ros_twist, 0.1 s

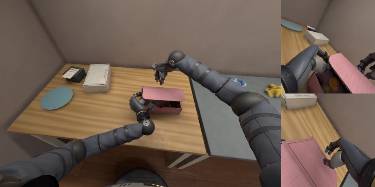R 643 -90 161, -13 -5 -99, 91 38 -14, 21, tips 15 29 124, 24 65 125, 6 65 125, -10 41 66, -21 39 59. L 556 23 128, 90 -29 -32, -35 -93 -13, 0, tips 15 -37 124, 24 -52 126, 6 -50 125, -10 -43 56, -22 -41 51. Base. Head 3 50. Camera 127 4 655, 64 3 -77, 5 -100 0

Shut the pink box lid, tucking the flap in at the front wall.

right_twist: {linear: {x: -0.019, y: -0.036, z: -0.027}, angular: {x: -0.05, y: 0.00, z: 0.04}}
right_gripper: {position: 0.012}
right_thumb: {thumb_x: 0.001, thumb_y: 0.024, thumb_z: 0.000}
right_index: {index_x: 0.000, index_y: -0.019, index_z: 0.000}
right_middle: {middle_x: 0.000, middle_y: -0.025, middle_z: 0.000}
right_ring: {ring_x: 0.000, ring_y: 0.000, ring_z: 0.000}
right_little: {little_x: 0.000, little_y: 0.000, little_z: 0.000}
left_twist: {linear: {x: 0.000, y: 0.000, z: 0.000}, angular: {x: 0.00, y: 0.00, z: 0.00}}
left_gripper: {position: 0.001}
left_thumb: {thumb_x: 0.000, thumb_y: 0.000, thumb_z: 0.000}
left_index: {index_x: 0.000, index_y: 0.000, index_z: 0.000}
left_middle: {middle_x: 0.000, middle_y: 0.000, middle_z: 0.000}
left_ring: {ring_x: 0.000, ring_y: 0.000, ring_z: 0.000}
left_little: {little_x: 0.000, little_y: 0.000, little_z: 0.000}
cmd_vel: {linear: {x: 0.000, y: 0.000}, angular: {z: 0.00}}
head: {pan: 0.00, tilt: 0.00}
